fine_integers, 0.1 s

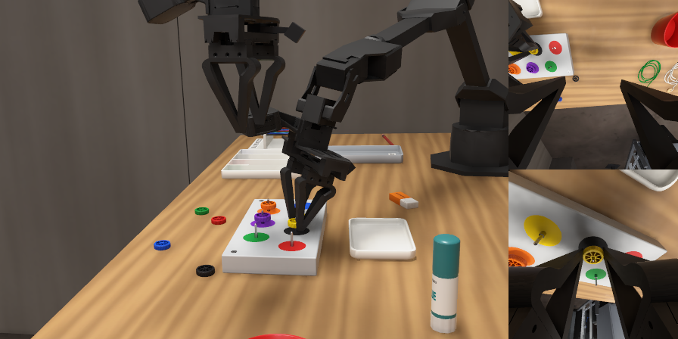R 351 43 842, 26 16 -95, -53 85 0, 23. L 369 197 1010, 2 5 -100, 2 100 5, 66. Camera 198 780 1105, 27 -93 -24, -96 -26 -4
35143,4282,84199,-7909,27325,1159,2297,36946,19740,100969,384,31213,725,6600

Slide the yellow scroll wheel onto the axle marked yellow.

35145,4282,85106,-7900,27301,1184,1297,36945,19739,100972,379,31223,702,6600
